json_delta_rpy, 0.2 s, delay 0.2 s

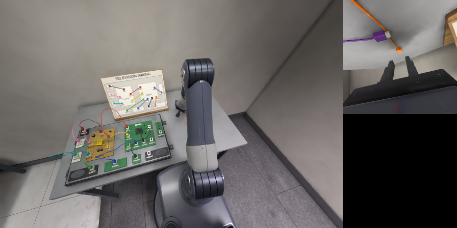R 622 -128 60, 69 -32 -65, 41 91 0, 33. Base. Head -15 51. Camera 15 133 722, 61 -16 -78, -26 -97 0

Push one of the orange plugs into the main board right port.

{"arm": {"position": {"x": 14.4, "y": -2.9, "z": -19.7}, "rotation": {"roll": -0.5, "pitch": -1.0, "yaw": -4.8}, "grip": 0.27}}
